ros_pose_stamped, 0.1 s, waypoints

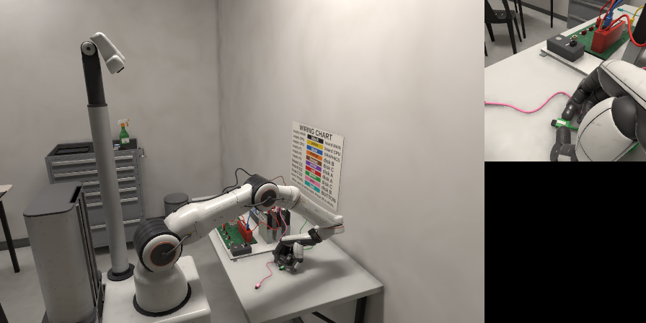R 565 183 -1, -46 -19 -87, -38 92 0, 1, tips 25 49 155, 26 81 157, 9 62 105, -14 57 94, -30 56 85. Base. Camera 36 -789 814, 32 90 -29, 94 -34 -1
pose: {position: {x: 0.5649, y: 0.1830, z: -0.0012}, orientation: {x: 0.188, y: -0.948, z: 0.048, w: 0.253}}
gripper: {position: 0.0013}
thumb: {thumb_x: 0.0247, thumb_y: 0.0486, thumb_z: 0.1547}
index: {index_x: 0.0261, index_y: 0.0809, index_z: 0.1572}
middle: {middle_x: 0.0092, middle_y: 0.0616, middle_z: 0.1053}
ring: {ring_x: -0.0139, ring_y: 0.0573, ring_z: 0.0937}
little: {little_x: -0.0301, little_y: 0.0558, little_z: 0.0846}
base: {forward: 0.0000, left: 0.0000, turn_left: 0.000}

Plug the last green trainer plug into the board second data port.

pose: {position: {x: 0.5654, y: 0.1829, z: -0.0007}, orientation: {x: 0.188, y: -0.948, z: 0.048, w: 0.253}}
gripper: {position: 0.0000}
thumb: {thumb_x: 0.0247, thumb_y: 0.0556, thumb_z: 0.1517}
index: {index_x: 0.0271, index_y: 0.0738, index_z: 0.1532}
middle: {middle_x: 0.0092, middle_y: 0.0616, middle_z: 0.1033}
ring: {ring_x: -0.0139, ring_y: 0.0573, ring_z: 0.0917}
little: {little_x: -0.0301, little_y: 0.0558, little_z: 0.0826}
base: {forward: 0.0001, left: -0.0004, turn_left: 0.000}
